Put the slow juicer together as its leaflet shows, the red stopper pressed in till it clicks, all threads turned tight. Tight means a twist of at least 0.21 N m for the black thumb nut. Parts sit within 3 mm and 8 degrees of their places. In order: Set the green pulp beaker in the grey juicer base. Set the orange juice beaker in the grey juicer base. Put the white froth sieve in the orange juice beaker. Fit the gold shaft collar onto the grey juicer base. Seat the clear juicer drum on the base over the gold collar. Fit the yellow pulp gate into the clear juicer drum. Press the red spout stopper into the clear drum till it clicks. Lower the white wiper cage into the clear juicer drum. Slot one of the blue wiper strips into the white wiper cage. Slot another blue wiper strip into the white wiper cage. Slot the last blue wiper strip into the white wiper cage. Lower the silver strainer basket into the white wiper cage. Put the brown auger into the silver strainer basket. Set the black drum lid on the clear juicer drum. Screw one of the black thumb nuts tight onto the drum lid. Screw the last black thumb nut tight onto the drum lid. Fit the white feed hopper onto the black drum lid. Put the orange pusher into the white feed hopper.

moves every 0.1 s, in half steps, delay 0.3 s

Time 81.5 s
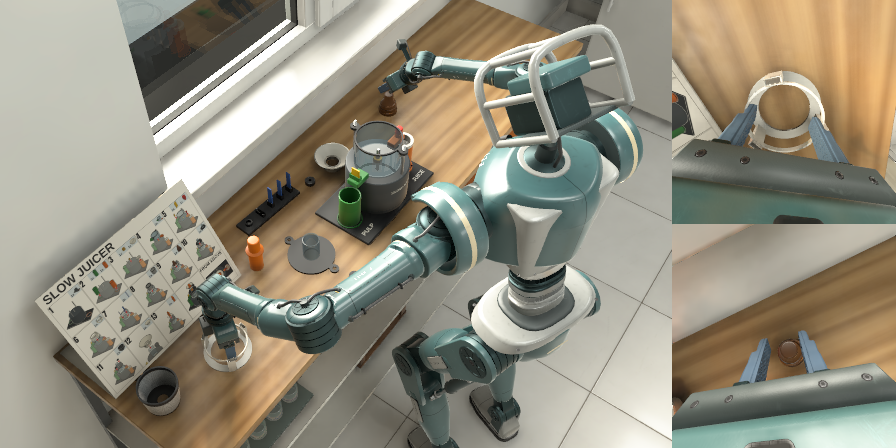C552 R542855659460576550578500563040e627795593 L441870448500600500540500408073e494780409

L511462513500494500500
L523446531500488500500
L542438557500478500500
L561434581500468500500
L571434596500462500500e493502509
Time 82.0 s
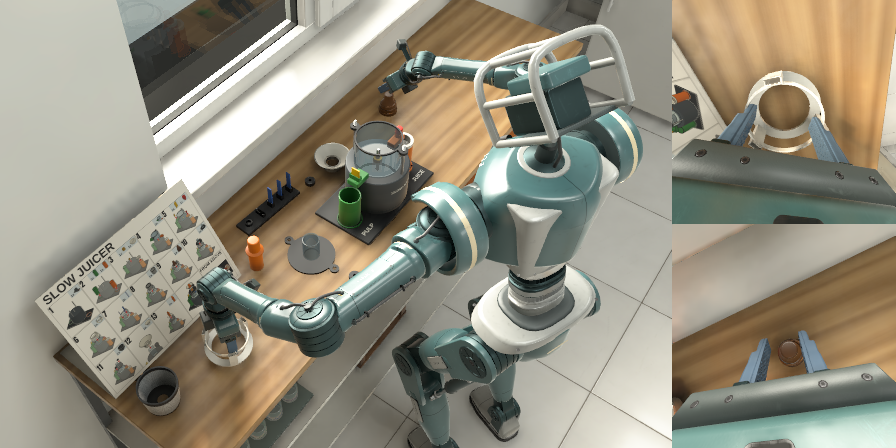C552 R542855658460576550578500563040e627795593 L443864450500600500542500409074e495780408

L574434601501460498500e482504520
L573434603501460498500e473502532
L576434602501460498500
L576434602500460500500
L576434602501460498500
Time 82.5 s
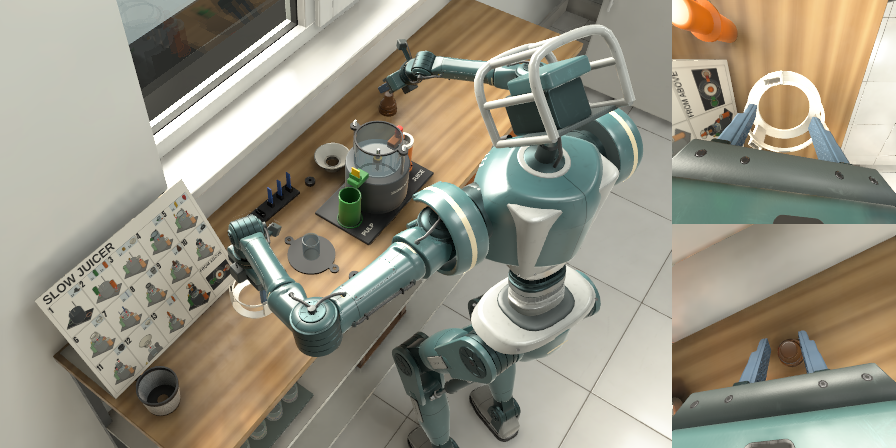C552 R543855659460576550578500563040e627795593 L458848471499600500565500424074e495780408

L574434601501460498500
L574434601501460498500
L576434602500458500500e460468601
L576436602500458500500e467458611
L574440601500460500500
